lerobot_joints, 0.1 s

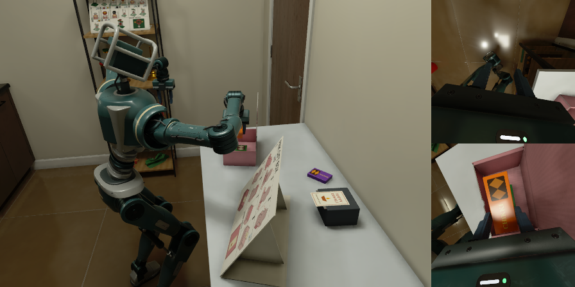R joints 124 75 -114 124 -79 69 2, 412 -257 143, 29 29 -91, 71 -70 0, 49. L joints 127 67 -109 128 -70 93 -75, 333 259 158, 0 0 -100, 72 -70 0, 50. Torso joints 350. Base. Camera -427 -1283 826, 50 72 -49, 80 -59 -5
{"right_j1.pos": 124.2, "right_j2.pos": 75.2, "right_j3.pos": -114.0, "right_j4.pos": 123.8, "right_j5.pos": -78.5, "right_j6.pos": 68.8, "right_j7.pos": 1.9, "right_grip.pos": 45, "left_j1.pos": 126.8, "left_j2.pos": 66.8, "left_j3.pos": -109.5, "left_j4.pos": 128.4, "left_j5.pos": -70.0, "left_j6.pos": 93.2, "left_j7.pos": -74.5, "left_grip.pos": 45, "t1.pos": 350.2, "forward.pos": 0.0, "left.pos": 0.0, "turn_left.pos": 0.0}

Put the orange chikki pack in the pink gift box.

{"right_j1.pos": 117.3, "right_j2.pos": 75.6, "right_j3.pos": -116.8, "right_j4.pos": 124.6, "right_j5.pos": -85.5, "right_j6.pos": 61.8, "right_j7.pos": 2.2, "right_grip.pos": 43, "left_j1.pos": 126.8, "left_j2.pos": 66.8, "left_j3.pos": -109.5, "left_j4.pos": 128.4, "left_j5.pos": -70.0, "left_j6.pos": 93.2, "left_j7.pos": -74.5, "left_grip.pos": 45, "t1.pos": 350.2, "forward.pos": 0.0, "left.pos": 0.0, "turn_left.pos": 0.0}
